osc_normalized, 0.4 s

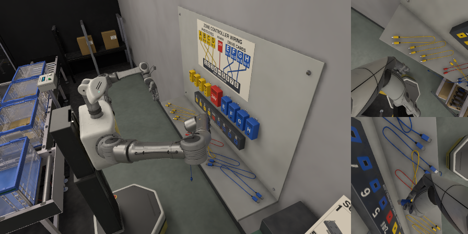R 669 -66 928, 74 63 -23, -14 -19 -97, 0, tips 17 39 134, 17 61 135, 7 48 68, -11 47 60. L 463 408 990, -23 -89 -38, -37 -28 89, 104, tips 9 10 133, 25 -112 135, 6 -113 135, -11 -113 131. Base. Camera 160 -1030 1856, 24 76 -60, 93 -37 -10

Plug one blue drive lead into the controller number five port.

[0.111, -0.019, 0.011, 0.251, -0.154, 0.076, 1.00, 0.000, 0.000, 0.000, 0.000, 0.000, 0.000, 0.000, 0.000, 0.000, 0.000, 0.000, 0.000, 0.000, 0.000, 0.000, 0.000, 0.000, 0.000, -1.00, 0.000, 0.000, 0.000, 0.000, 0.000, 0.000, 0.000, 0.000, 0.000, 0.000, 0.000, 0.000, 0.000, 0.000, 0.000]
